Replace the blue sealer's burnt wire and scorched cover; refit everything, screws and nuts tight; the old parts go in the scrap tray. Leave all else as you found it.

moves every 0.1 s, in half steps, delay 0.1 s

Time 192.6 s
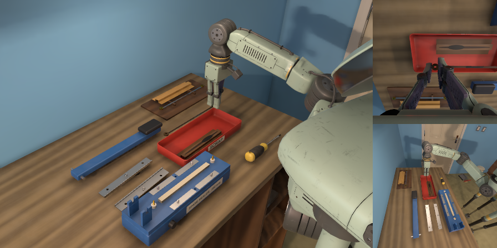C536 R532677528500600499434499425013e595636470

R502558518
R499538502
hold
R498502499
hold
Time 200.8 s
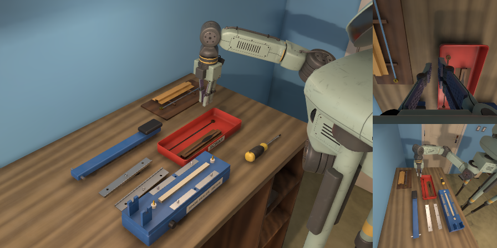C536 R523682539499600500575501434014e611639523

R490500480 B506490500
R491502481 B506491500
R491500481 B506492500
R493500483e493494500 B505493501
R492500484e494488498 B504493501
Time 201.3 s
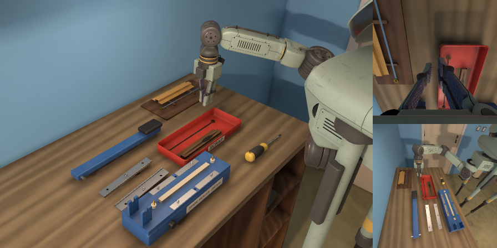C536 R523682539500600500575501434014e611639529

R495498487e496494499 B504493500
R494500488 B504494500
R494502491 B503495500
R496500492 B502496500
R499498492 B502497500
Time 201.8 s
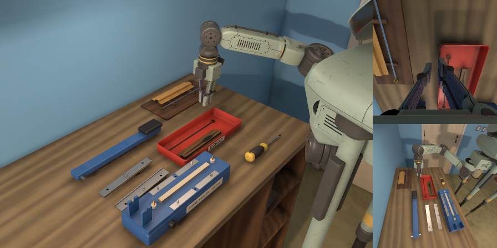C536 R523682539500600500575501434014e612638532

R499500494 B502498500
R497500498
R498500499
hold
hold
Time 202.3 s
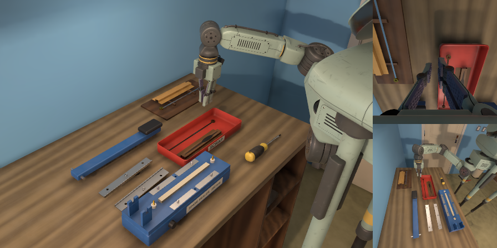C536 R523682539500600500575501434014e612638532

hold
R498472503
R494446515
R481452550
R466478589e447488502
R456496609e433494501
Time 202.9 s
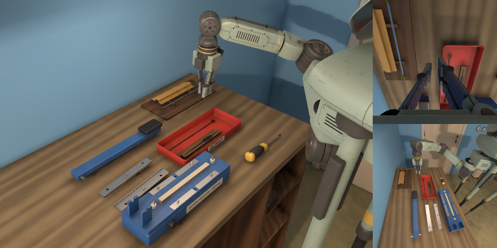C536 R520674547499600500575500434014e605635532

R454502612e421500500
R456512609e415506498
R463526596e422512496
R477542563503500500500e455520497
R492550521
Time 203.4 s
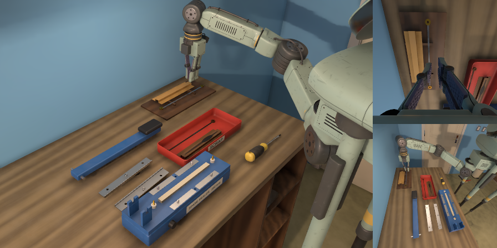C536 R509677574500600499575499434014e585637531

R499534504
hold
hold
hold
R499522502
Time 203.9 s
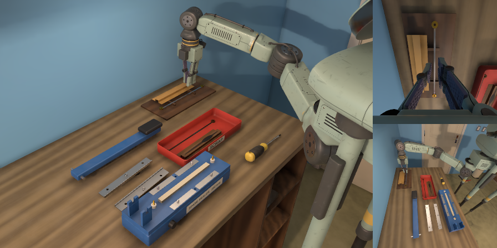C536 R509683575500600500575500434014e586640532

R499544502
R502550501
R502540501
R500534500
R498530499e503510502
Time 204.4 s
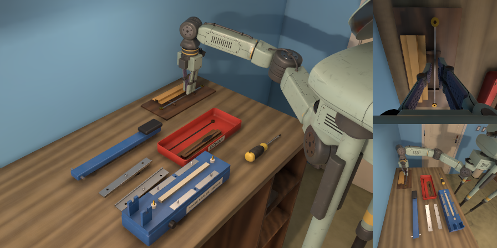C536 R509694576500600500575500434014e588646533

R500518500e502502501
R500506500
hold
R500500500500500500486
hold
hold
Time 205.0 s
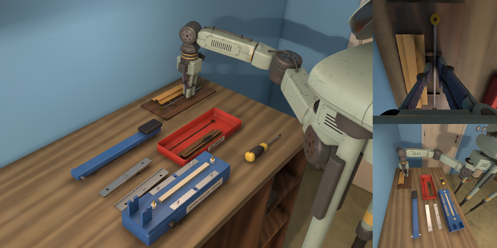C536 R509696576500600500575500434011e588646534

hold
hold
hold
hold
hold
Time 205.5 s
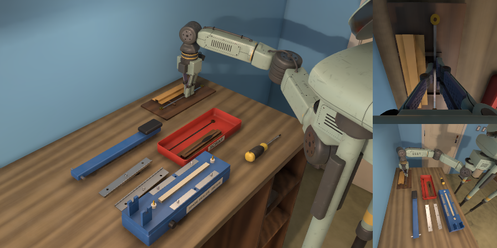C536 R509696576500600500575500434004e588646534

hold
hold
R500474500
R500448500
R500432500
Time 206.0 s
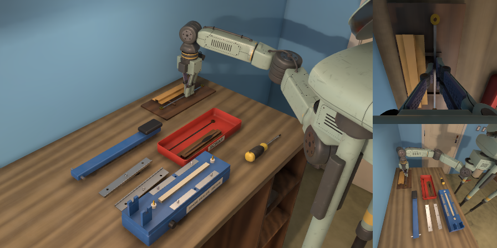C536 R509692576500600500575500434004e587644533

R500434497
R500438490e497464490
R499444477e503464492
R501456447e522474496
R501474417e536488501
